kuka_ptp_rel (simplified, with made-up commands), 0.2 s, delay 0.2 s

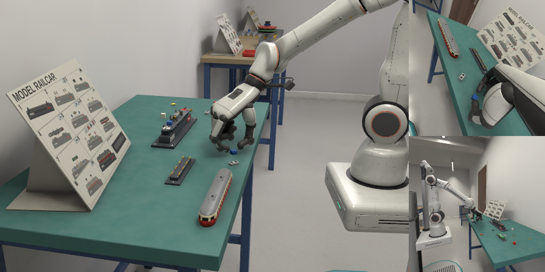R joints 17 -11 137 36 42 -93, 477 -12 9, 0 -1 -100, 86 50 -1, 13, tips 24 42 155, 25 91 156, 9 62 105, -14 57 94, -30 56 84. Torso joints 397. Base. Camera 486 1193 485, 6 -94 -34, -100 -6 0

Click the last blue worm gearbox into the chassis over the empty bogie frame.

PTP_REL {A1 0.01, A2 -0.01, A3 0.17, A4 0.21, A5 -0.12, A6 -0.19}
GRIP(12.2)
